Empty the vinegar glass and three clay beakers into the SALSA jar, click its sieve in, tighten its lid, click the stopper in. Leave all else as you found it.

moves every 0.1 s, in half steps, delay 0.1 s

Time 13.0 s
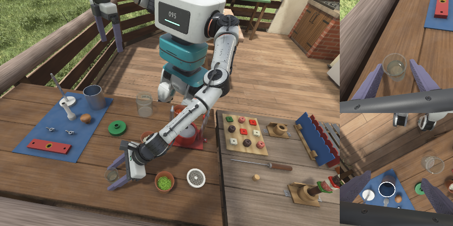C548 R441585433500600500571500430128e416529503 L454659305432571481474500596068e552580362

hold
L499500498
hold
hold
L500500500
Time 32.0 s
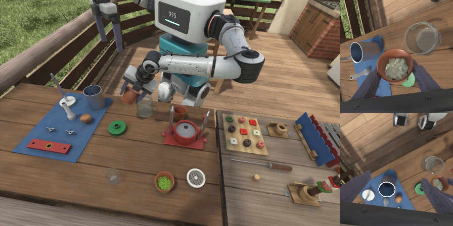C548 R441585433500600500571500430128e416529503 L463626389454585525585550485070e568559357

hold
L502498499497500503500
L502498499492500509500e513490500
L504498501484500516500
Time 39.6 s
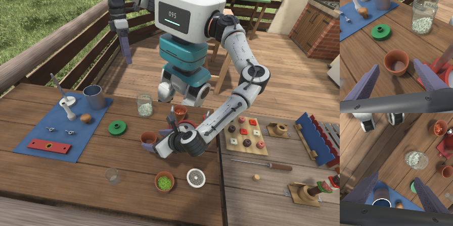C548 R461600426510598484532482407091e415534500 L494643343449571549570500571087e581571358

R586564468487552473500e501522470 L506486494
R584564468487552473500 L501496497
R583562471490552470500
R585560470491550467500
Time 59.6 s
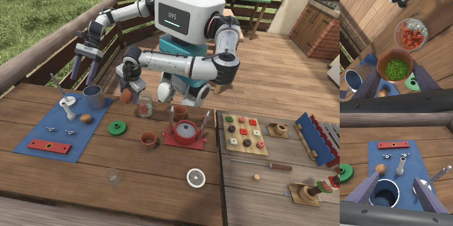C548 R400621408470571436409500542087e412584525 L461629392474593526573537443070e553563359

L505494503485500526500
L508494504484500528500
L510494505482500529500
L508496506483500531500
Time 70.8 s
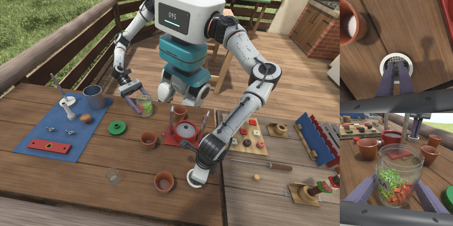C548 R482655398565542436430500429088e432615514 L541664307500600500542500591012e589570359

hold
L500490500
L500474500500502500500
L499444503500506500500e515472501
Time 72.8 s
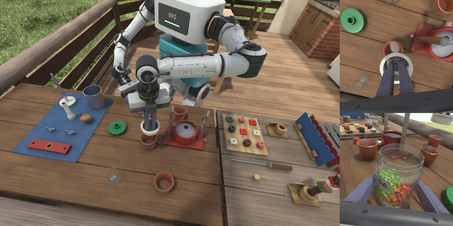C548 R482655397565542436430500429088e431616514 L491625347500600500597500525012e566555357

L473500618502532499500
L476500619502534499500e460492507
L475502618502534499500e453492509
L473506610503532501500e446496514
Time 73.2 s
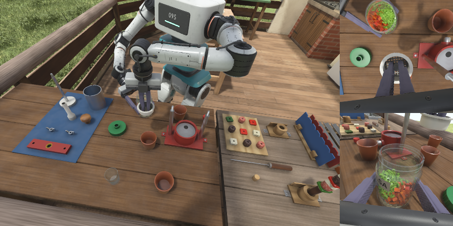C548 R482655397565542436430500429088e431616514 L485625373500600499600500499012e558554358

L471512598503528501500e446506514
L477516571502522499500e454510513
L482516542500514500500e468506511
L491510518
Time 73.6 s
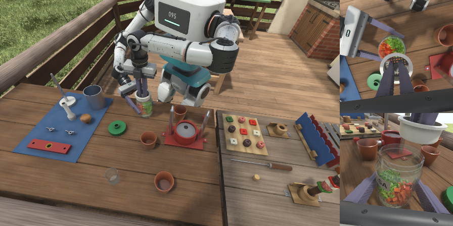C548 R482655397565542436430500429088e432615514 L479627394500600500597500477012e546554361

L497502503501502502500
L500500500
hold
hold
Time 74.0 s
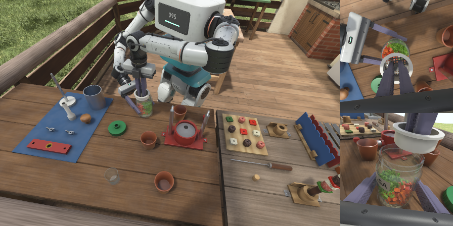C548 R482655397565542436430500429088e432615514 L478629396500600500597500474012e545555362

hold
hold
hold
hold
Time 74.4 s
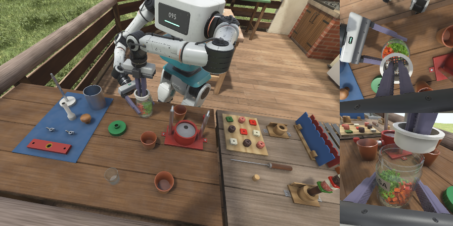C548 R482655397565542436430500429088e432615514 L478629396500600500597500475012e545555362

hold
hold
hold
hold
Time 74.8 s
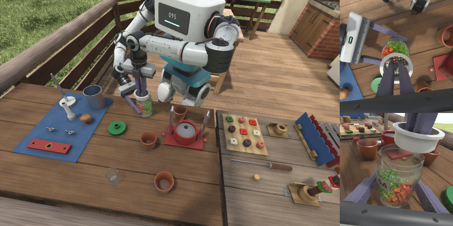C548 R482655397565542436430500429088e432615514 L478629396500600500597500475012e545555362

hold
R500500500
hold
hold
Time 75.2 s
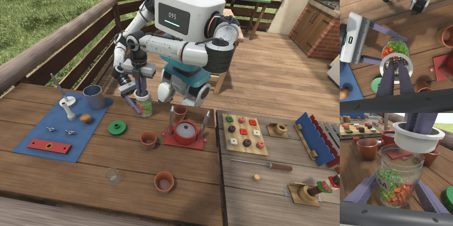C548 R482655397565542436430500429088e432615514 L478629396500600500597500475012e545555362

hold
hold
hold
L503502510
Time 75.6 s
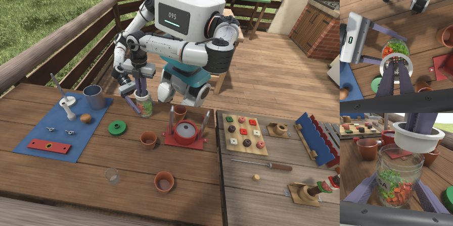C548 R482655397565542436430500429088e432615514 L478629396500600500597500475012e545555362

L506504519
L505512522
L504520520
L504524513
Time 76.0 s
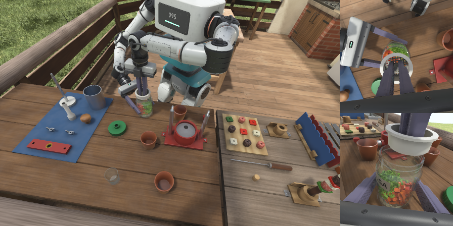C548 R482655397565542436430500429088e432615514 L479631400500600500597500475012e544556362

L501524504
L500524500
L500522500
L500516500
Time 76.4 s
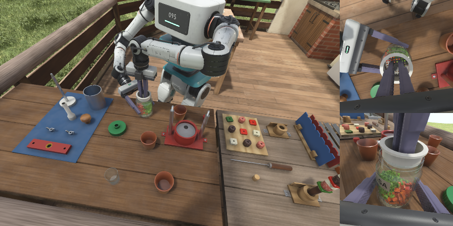C548 R482655397565542436430500429088e432615514 L479636401500600500597500475012e543559362

L500510500
L500506500
hold
hold
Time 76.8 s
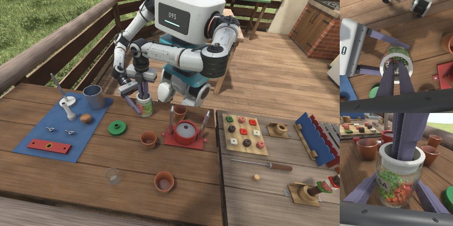C548 R482655397565542436430500429088e432615514 L479638401500600500597500475012e543560362

L500508500
L500514500
L500520500
L500526500
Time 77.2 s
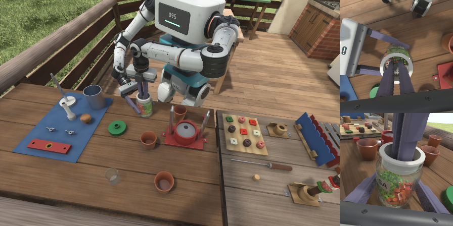C548 R482655397565542436430500429088e432615514 L479638401500600500597500475012e543560362

L500530500
L500534500
hold
hold
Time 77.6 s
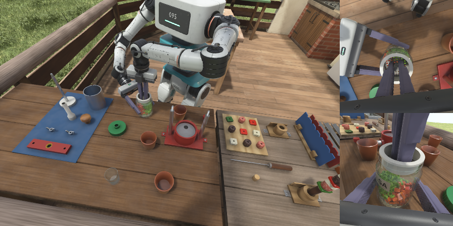C548 R482655397565542436430500429088e432615514 L479639401499600499597500475012e543560362

L500522500502500499500
L500514500
L500506500
L500498500
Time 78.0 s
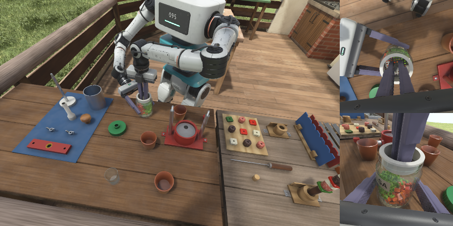C548 R482655397565542436430500429088e431615514 L479639401500600499597500475012e543561362

L500496500
Le500494500
hold
hold
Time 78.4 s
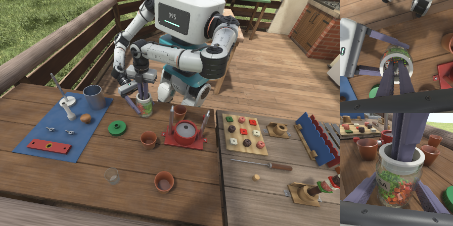C548 R482655397565542437430500429088e431615514 L479639401500600500597500475012e543560362

hold
hold
hold
L500496500500500500509
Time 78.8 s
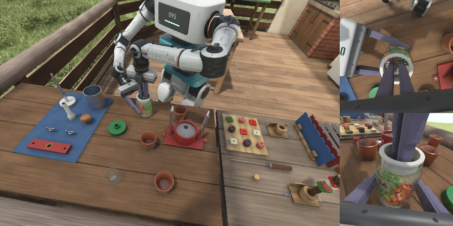C548 R482655397565542437430501429088e432615514 L479639401500600500597500475012e543560362

hold
hold
L500494500
L500492500500500500509
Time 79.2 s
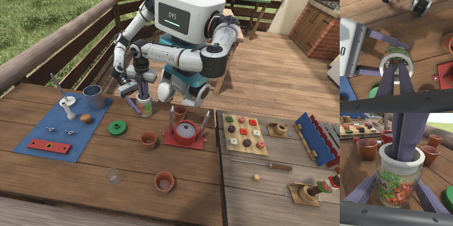C548 R482655397565542436430500429088e432615514 L479638401500600500597500474012e543560362

L500490500500500500509
L500490500500500500509
L500492500500500500509
hold
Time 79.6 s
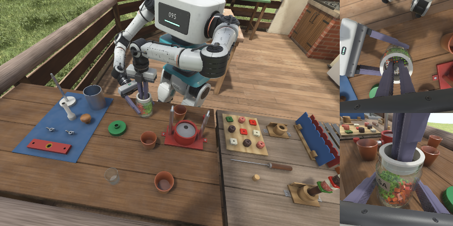C548 R482655397565542436430500429088e432615514 L479637401500600500597500475013e543559362

L500498500
hold
hold
hold
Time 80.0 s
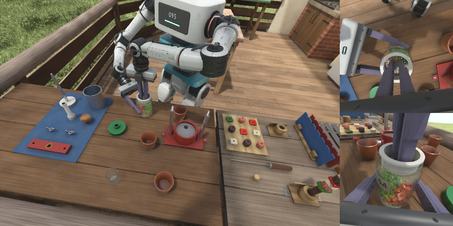C548 R482655397565542436430500429088e432615514 L479637401500600500597500475013e543559362

hold
hold
hold
hold
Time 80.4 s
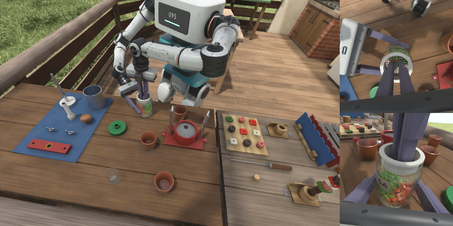C548 R482655397565542436430500429088e432615514 L479637401500600500597500475013e543559362

hold
hold
hold
hold
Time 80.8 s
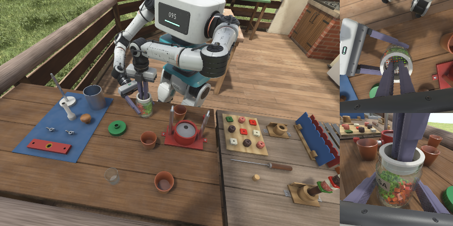C548 R482655397565542436430500429088e432615514 L479637401500600500597500475013e543559362

hold
hold
hold
hold
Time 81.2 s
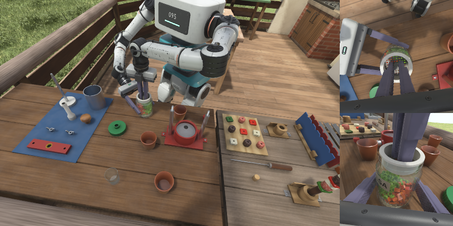C548 R482655397565542436430500429088e432615514 L479637401500600500597500475013e543559362

hold
hold
L500498500500500500511
hold
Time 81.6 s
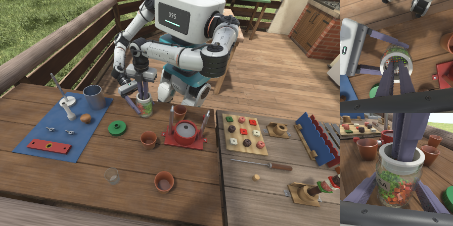C548 R482655397565542436430500429088e432615514 L479637401500600500597500475013e543559362

hold
L500500500
L500498500
L500488500
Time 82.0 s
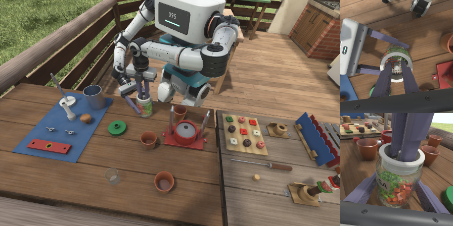C548 R482655397565542436430500429088e432615514 L479637401500600500597500475024e543559362

L500470500
L500450500
L495436497500496500540
L480426490503488501540e496462506
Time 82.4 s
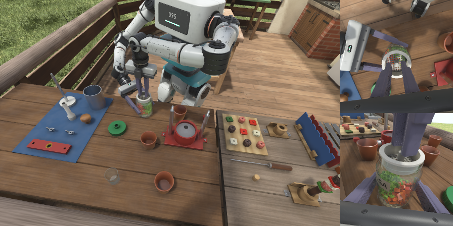C548 R482655397565542436430500429088e432615514 L479628401500600500597500475024e543554362

L462426481502476499540e485460511
L441438467504462499540e468468519
L427458457504452501540
L423490445504444499540
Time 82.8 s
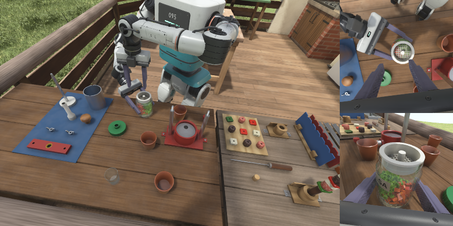C548 R482655397565542436430500429088e431615514 L471615396500600502600500493064e540548365

L426522440502442499540
L436556439500444500521
L448578439498446501500
L460596444496452499500
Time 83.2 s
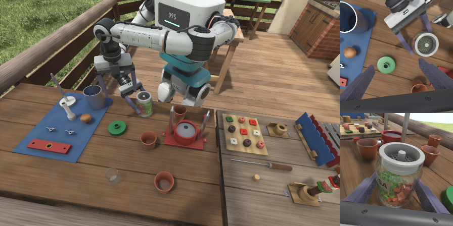C548 R482655397565542436430500429088e431615514 L455618383500600504594499535112e529551370

L471604451494458500500e472548518
L480608458494466500500e475550519
L486598465496472501500e478550518
L492574475496480501500
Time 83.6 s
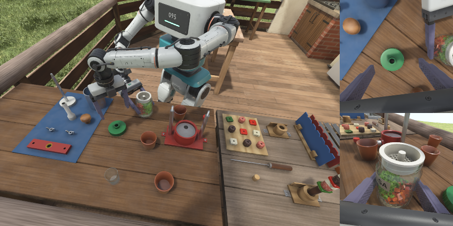C548 R482655397565542436430500429088e431616514 L448639372500600502577499564112e522562375

L495546485496490501500
L498522494498496501500
L499506498
hold
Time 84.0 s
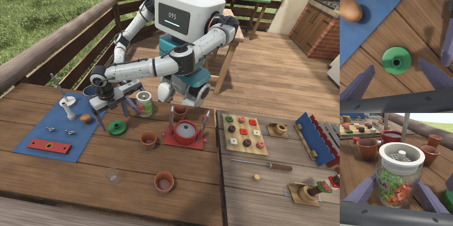C548 R482655397565542436430500429088e431615514 L447651369500600500570500571112e520568377

hold
L500510500
L500522500
L501536502
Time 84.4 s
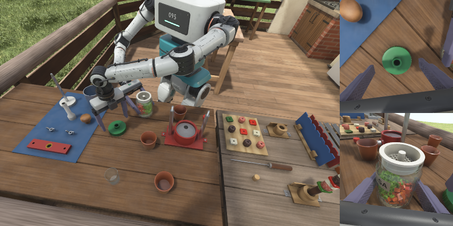C548 R482655397565542436430500429088e431615514 L447651369500600500570500571112e520569377

L501544502
L501546502
L502538499
L500526500
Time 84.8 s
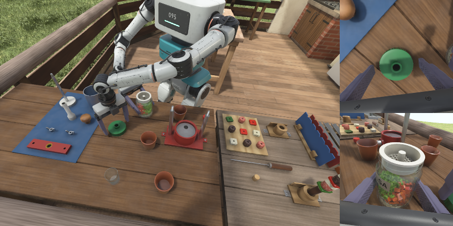C548 R482655397565542436430500429088e431615514 L447660369500600500570500571112e519574379

L500514500
L500506500
hold
L500500500
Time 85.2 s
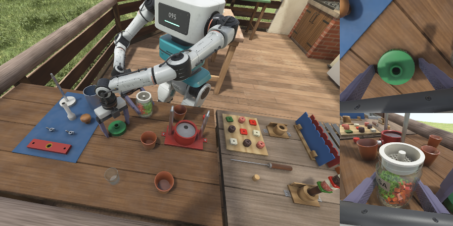C548 R482655397565542436430500429088e431615514 L447664369500600500570500571112e518576380

L500500500500500500460
L500500500500500500460
L500500500500500500460
hold
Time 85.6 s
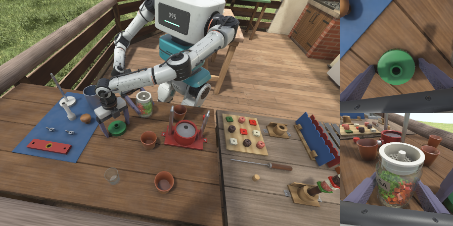C548 R482655397565542436430500429088e431615514 L447664369500600500570500571109e518576380

L500500500500500500473
hold
hold
hold
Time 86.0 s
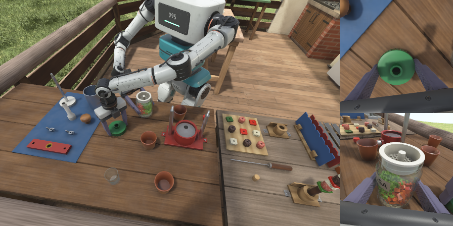C548 R482655397565542436430500429088e431615514 L447664369500600500570500571086e518576380

hold
hold
hold
L500490500
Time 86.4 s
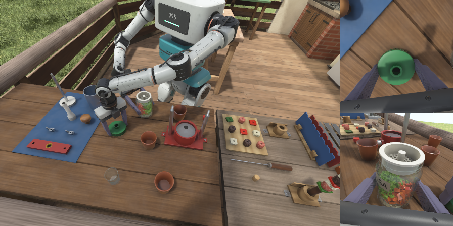C548 R482655397565542436430500429088e431615514 L447664369500600500570500571086e518576380

L501474502
L503450503500502500500e511466482
L506426504500504500500e515452476
L510406505500506500500e523444474
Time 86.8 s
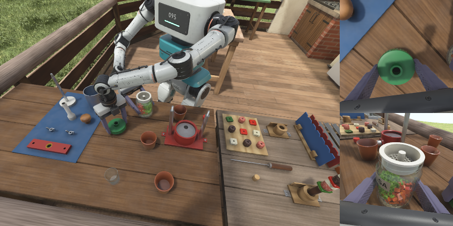C548 R482655397565542436430500429088e431615514 L447659369500600500571500571086e520573378

L514396510502508499500e524442475
L520396515502510499500
L528406522501512497500
L545430536501510497500
